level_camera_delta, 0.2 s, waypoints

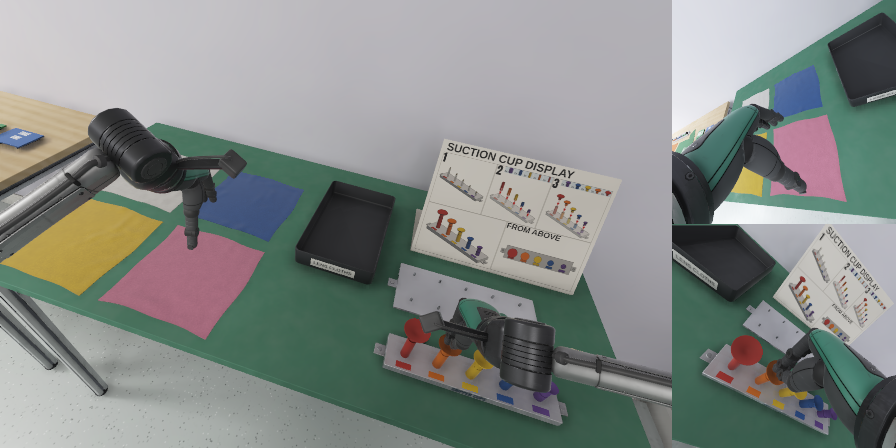R 269 512 287, 1 100 6, 27 -6 96, 0, tips 13 43 123, 23 46 124, 6 50 125, -10 43 56, -22 41 51. L -189 390 422, 0 100 1, 5 1 -100, 96, tips 15 12 123, 21 -106 124, 4 -106 125, -13 -107 122, -28 -104 102. Base. Camera 619, 8 67 74, 99 -11 0

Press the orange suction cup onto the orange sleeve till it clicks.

R500511501499500500500t503512496i499498499m499495497r500500500l500500501 L501501503500500500500
